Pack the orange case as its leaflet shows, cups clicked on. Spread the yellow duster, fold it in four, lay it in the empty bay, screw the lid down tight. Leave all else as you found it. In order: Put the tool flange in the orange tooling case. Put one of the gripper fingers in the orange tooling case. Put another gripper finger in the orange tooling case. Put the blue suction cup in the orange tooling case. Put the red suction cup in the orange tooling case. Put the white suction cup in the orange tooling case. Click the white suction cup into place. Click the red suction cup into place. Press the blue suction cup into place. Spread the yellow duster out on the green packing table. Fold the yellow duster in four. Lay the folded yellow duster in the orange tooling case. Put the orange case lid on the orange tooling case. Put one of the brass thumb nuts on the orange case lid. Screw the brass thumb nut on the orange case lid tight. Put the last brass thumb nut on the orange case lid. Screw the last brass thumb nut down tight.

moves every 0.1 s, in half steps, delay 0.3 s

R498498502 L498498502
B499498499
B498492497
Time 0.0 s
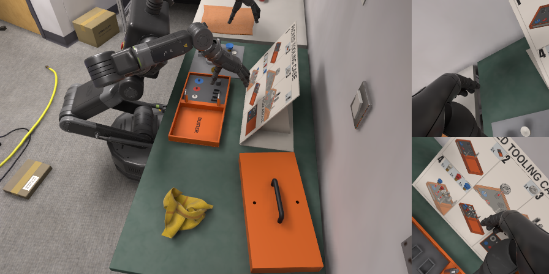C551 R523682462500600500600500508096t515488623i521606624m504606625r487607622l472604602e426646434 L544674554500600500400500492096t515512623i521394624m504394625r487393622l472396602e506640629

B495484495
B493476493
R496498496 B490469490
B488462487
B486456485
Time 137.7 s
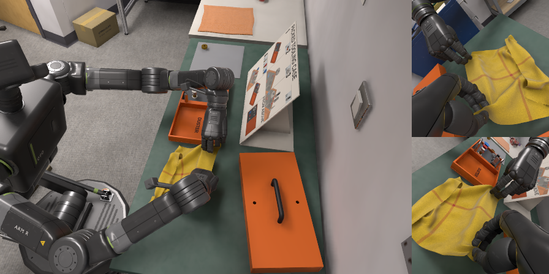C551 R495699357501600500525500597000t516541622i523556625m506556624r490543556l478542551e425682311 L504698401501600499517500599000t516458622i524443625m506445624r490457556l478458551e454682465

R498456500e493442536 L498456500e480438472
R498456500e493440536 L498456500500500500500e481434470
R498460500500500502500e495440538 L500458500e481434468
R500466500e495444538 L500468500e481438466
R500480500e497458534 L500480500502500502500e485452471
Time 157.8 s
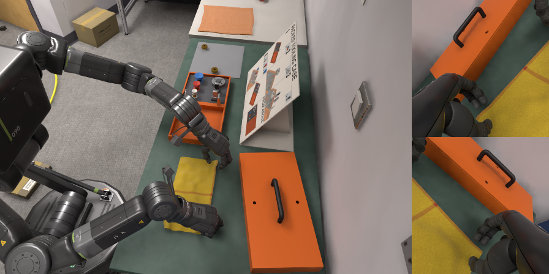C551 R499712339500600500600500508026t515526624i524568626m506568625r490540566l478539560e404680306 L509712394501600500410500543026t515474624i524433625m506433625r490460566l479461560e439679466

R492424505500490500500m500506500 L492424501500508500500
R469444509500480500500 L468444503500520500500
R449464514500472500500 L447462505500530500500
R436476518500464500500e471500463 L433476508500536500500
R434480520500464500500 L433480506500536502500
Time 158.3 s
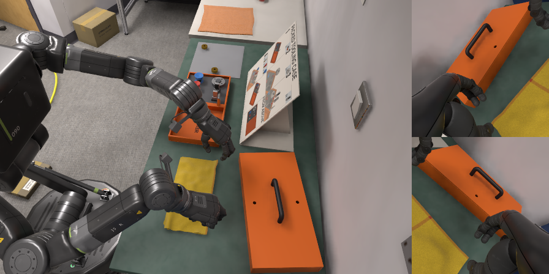C551 R498696339500600500599500514039t515520624i524574626m506574625r490540566l478539560e406673304 L508696394501600500413501549039t515480624i524426625m506426625r490460566l479461560e442672466

R444484515500470500500 L443486505500530502500
R461488513502478502500 L459488504500522502500
R479494506502488502500 L478494504
R492498503
R498498500500498500500 L498498500500502500500
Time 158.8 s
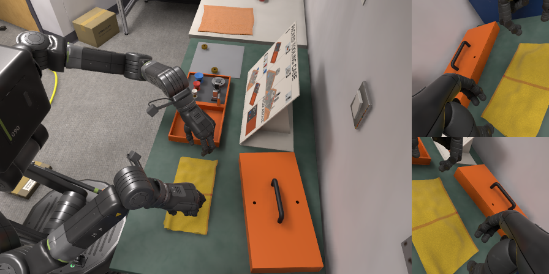C551 R484692343501600500592500539040t515520624i524575626m506574625r490540566l478539560e400673297 L494692395501600500428500570040t515480624i524426625m506426625r490460566l479461560e440674475

L498498500
hold
R498498502 L498498502
R502498504500496500500 L496498500500504500500
R509498509500488500500 L490498497500512500500
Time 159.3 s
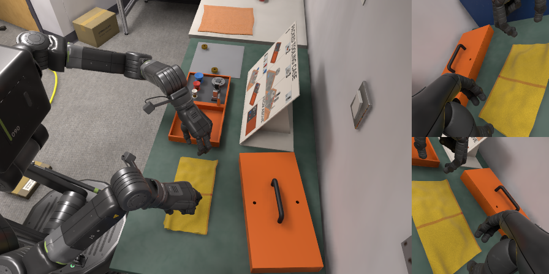C551 R483692343500600500591500542040t515520624i524575626m506574625r490540566l478539560e399673296 L493692395501600500430500572040t515480624i524426625m506426625r490460566l479461560e440674475

R519498516500478500500 L485498493498522500500
R526500520500468500500 L479500490498532500500
R530500525500462500500 L477502488500536500500
R532500525500462498500 L475500486500540500500
R532500523500462498500 L475500486500540500500
R534500523500460500500 L475498486500540500500
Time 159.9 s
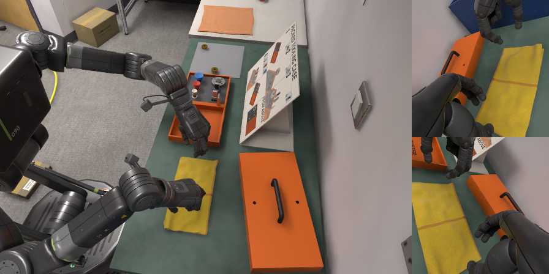C551 R488692346500600500582500557040t515520624i524575626m506574625r490540566l478539560e404672302 L490692393501600500443501582040t515480624i524426625m506426625r490460566l479461560e440675475

R532500523500460500500 L475502486500538500500
R532502527500460500500 L475502484500538500500
R527512533500462498500 L476514476500540500500
R520528544500460498500 L479526462500540500500
R515544554498460498500 L482544448500540502500
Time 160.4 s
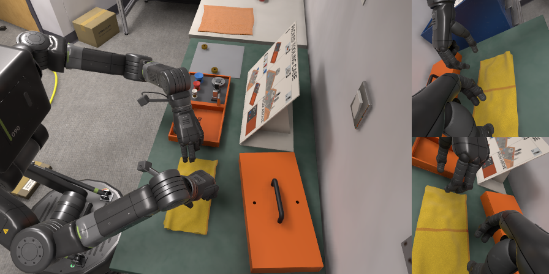C551 R496693352499600500559500581040t515520624i524575626m506574625r490540566l478539560e414666314 L484693390501600500474500597040t515480624i524426625m506426625r490460566l479461560e440675472

R513552561500460498500 L485552440500540502500
R509546555500466500500 L489548447500534500500
R504536543500474500500 L490536459500524498500
R497522530498484498500e519450586 L492522473498516498500
R493512515498492498500e508470549 L495510488
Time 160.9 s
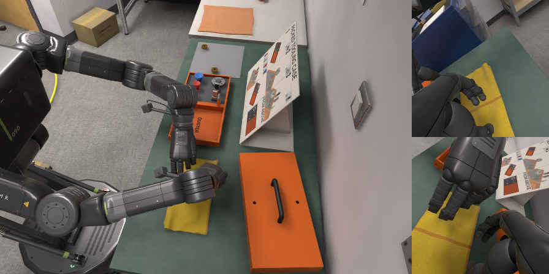C551 R501701363500600500531500595040t515520624i524575626m506574625r490540566l478539560e421662329 L480701380500600500505500600040t515480624i524426625m506426625r490460566l479461560e441676463

hold
L498498500500500500500
hold
hold
R494496499
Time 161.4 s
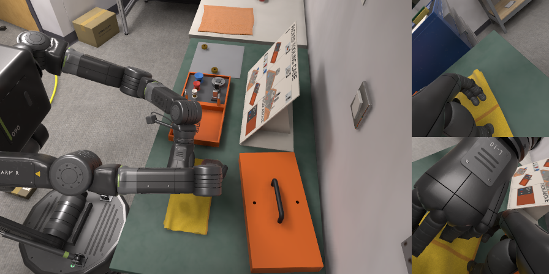C551 R502707369500600500518500598040t515520624i524575626m506574625r490540566l478539560e425653346 L479707373500600499518501598040t515480624i524426625m506426625r490460566l479461560e440677456

hold
R494494497
hold
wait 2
R500506500499502494500e494540459 L498508502500500496500
R496516502497502488500 L496516502499500490500e499508514
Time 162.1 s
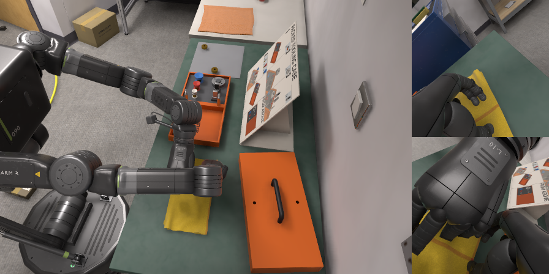C551 R502707369500600500518500598040t515520624i524575626m506574625r490540566l478539560e425653346 L479707373500600499518501598040t515480624i524426625m506426625r490460566l479461560e440677456

R486530503497502488500 L496526500499500488500
R486528503499502486500 L496528500497500488500
R492526503 L496528502
R496524502 L498524504
R498518502 L498518500
